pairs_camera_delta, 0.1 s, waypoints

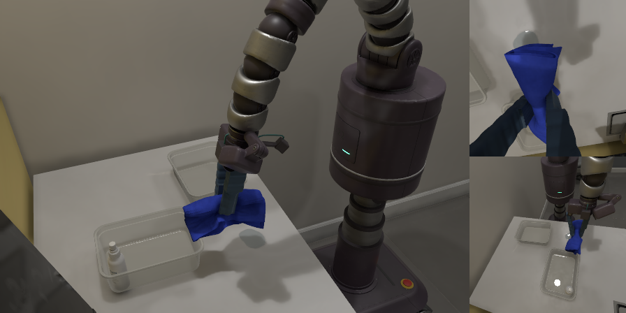R -19 117 1002, -18 85 50, 32 53 -78, 22. Camera 835, -2 -82 -57

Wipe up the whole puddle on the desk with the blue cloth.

position x=+53 y=+4 z=+10 rotation rx=-0.6 ry=-1.6 rz=+1.8 grip=-22
